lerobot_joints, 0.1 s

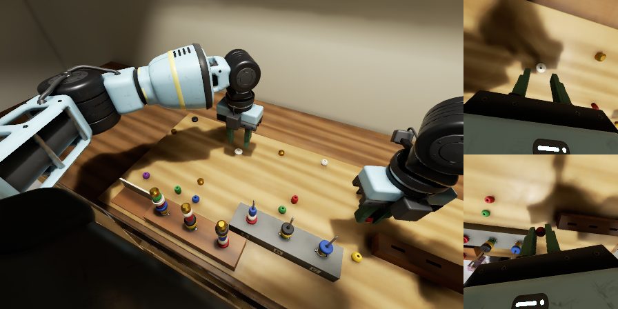R joints 124 34 -93 109 93 -89 55, 471 -123 905, 0 0 -100, 35 -94 0, 18. L joints 113 34 -83 83 83 -92 48, 590 207 863, 0 0 -100, 0 -100 0, 40. Torso joints 366. Base. Camera 200 35 1267, 61 30 -74, 45 -90 0
{"right_j1.pos": 124.4, "right_j2.pos": 33.8, "right_j3.pos": -92.6, "right_j4.pos": 109.4, "right_j5.pos": 93.1, "right_j6.pos": -88.8, "right_j7.pos": 54.8, "right_grip.pos": 17, "left_j1.pos": 112.7, "left_j2.pos": 34.3, "left_j3.pos": -82.9, "left_j4.pos": 82.6, "left_j5.pos": 83.5, "left_j6.pos": -92.0, "left_j7.pos": 47.7, "left_grip.pos": 37, "t1.pos": 366.3, "forward.pos": 0.0, "left.pos": 0.0, "turn_left.pos": 0.0}

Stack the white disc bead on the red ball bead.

{"right_j1.pos": 126.9, "right_j2.pos": 31.4, "right_j3.pos": -90.2, "right_j4.pos": 113.2, "right_j5.pos": 97.2, "right_j6.pos": -91.3, "right_j7.pos": 69.7, "right_grip.pos": 11, "left_j1.pos": 112.2, "left_j2.pos": 34.2, "left_j3.pos": -83.1, "left_j4.pos": 82.4, "left_j5.pos": 83.3, "left_j6.pos": -91.6, "left_j7.pos": 47.6, "left_grip.pos": 37, "t1.pos": 369.5, "forward.pos": 0.2, "left.pos": 0.0, "turn_left.pos": 0.0}
